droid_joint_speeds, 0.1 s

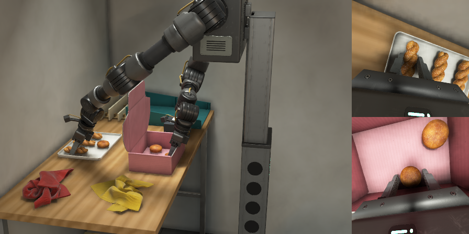R joints 21 -3 -97 85 -12 -87 -72, 236 94 23, 35 1 -94, 3 -100 0, 61. L joints 52 7 -89 42 -26 -27 -70, 660 115 26, 48 -8 -87, 5 -99 12, 36. Torso joints 945. Base. Camera -165 1893 828, 19 -93 -33, -98 -20 0

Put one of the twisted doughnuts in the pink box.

[-0.05, 0.03, 0.18, 0.30, -0.09, -0.29, -0.09, 0.44, 0.00, 0.01, 0.00, 0.01, 0.00, 0.00, 0.00, 0.70, 0.001, 0.000, 0.000, 0.00]
